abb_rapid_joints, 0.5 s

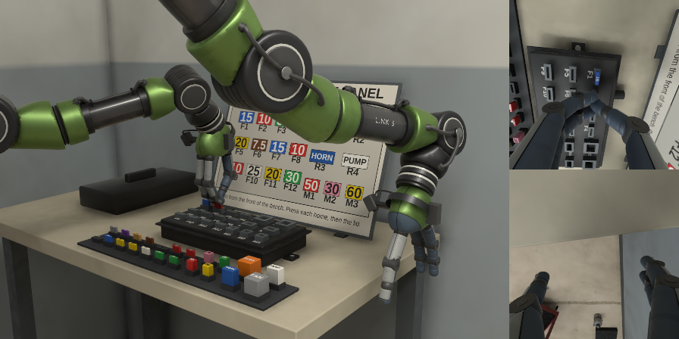R joints 18 38 39 -12 -115 -19, 568 -399 6, 0 0 -100, 100 0 0, 126, tips 0 -75 146, 12 74 147, -12 74 147. L joints -27 12 91 -20 -67 -150, 563 17 74, 2 0 -100, 100 3 2, 0, tips 0 3 144, 12 -4 146, -12 -4 145. Torso joints 753. Base. Camera -225 -773 376, 73 64 -22, 66 -75 -1
T_ROB_R: MoveAbsJ [17.7,37.8,39.4,-12.5,-115.4,-19.1], vmax, fine, tool0;
T_ROB_R: g_MoveTo 126.1;
T_ROB_R: Set_thumb [0.0,-74.8,145.6];
T_ROB_R: Set_index [11.5,73.6,146.7];
T_ROB_R: Set_middle [-11.5,73.6,146.7];
T_ROB_L: MoveAbsJ [-26.7,11.8,91.3,-19.7,-66.8,-149.7], vmax, fine, tool0;
T_ROB_L: g_MoveTo 0.0;
T_ROB_L: Set_thumb [0.0,3.4,143.8];
T_ROB_L: Set_index [11.5,-3.6,145.5];
T_ROB_L: Set_middle [-11.5,-3.7,145.1];
Set_torso [752.6];
Set_base [0.0,0.0,0.0];

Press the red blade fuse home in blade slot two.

T_ROB_R: MoveAbsJ [17.7,37.4,40.5,-12.5,-115.9,-19.3], vmax, fine, tool0;
T_ROB_L: MoveAbsJ [-26.8,12.0,92.3,-19.4,-68.6,-150.2], vmax, fine, tool0;
T_ROB_L: Set_thumb [0.0,-18.6,130.8];
T_ROB_L: Set_index [11.5,14.4,135.6];
T_ROB_L: Set_middle [-11.5,13.3,136.1];
